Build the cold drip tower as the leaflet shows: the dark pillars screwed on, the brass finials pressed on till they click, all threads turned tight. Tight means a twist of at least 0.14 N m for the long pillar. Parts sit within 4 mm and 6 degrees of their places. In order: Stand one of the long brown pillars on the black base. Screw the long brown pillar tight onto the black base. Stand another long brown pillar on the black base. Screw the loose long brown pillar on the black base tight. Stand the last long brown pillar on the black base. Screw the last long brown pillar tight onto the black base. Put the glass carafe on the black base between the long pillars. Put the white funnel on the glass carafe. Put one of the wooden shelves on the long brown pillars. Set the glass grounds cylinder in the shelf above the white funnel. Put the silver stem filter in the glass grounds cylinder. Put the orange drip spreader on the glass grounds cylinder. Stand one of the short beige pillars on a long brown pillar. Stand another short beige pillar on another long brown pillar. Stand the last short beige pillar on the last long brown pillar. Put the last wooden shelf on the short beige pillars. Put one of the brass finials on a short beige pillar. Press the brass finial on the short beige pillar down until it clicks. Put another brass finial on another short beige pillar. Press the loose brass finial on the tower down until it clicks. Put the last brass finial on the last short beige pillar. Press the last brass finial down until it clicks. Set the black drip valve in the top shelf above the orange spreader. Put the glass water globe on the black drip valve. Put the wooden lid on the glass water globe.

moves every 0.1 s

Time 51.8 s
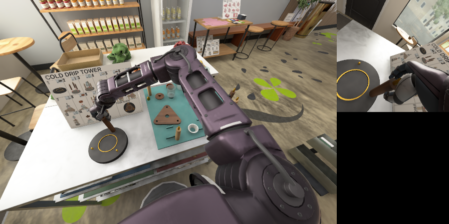C552 R421607321501600500401501513030t512518604i520560605m505560605r492533550l482534545e507541323 E472552

R498499499500462501500r500499503
R499499499500463500500r500500504l500500501
R500500499500461500500l500500501e491535497
R500501499500457500500r500501503l500500501
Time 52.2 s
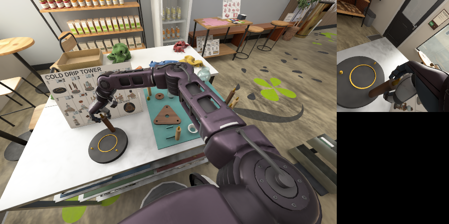C552 R421606321501600500410501457031t512517604i520561605m505561605r492533554l482534547e506553323 E472552

R500501498500457500500t500505500i500496500m500495500l500499503
R499499497500462500500
R500499497500472500500t500505500i500496500m500495500e472499486
R500500498500486500500t500505500i500496500m500495500
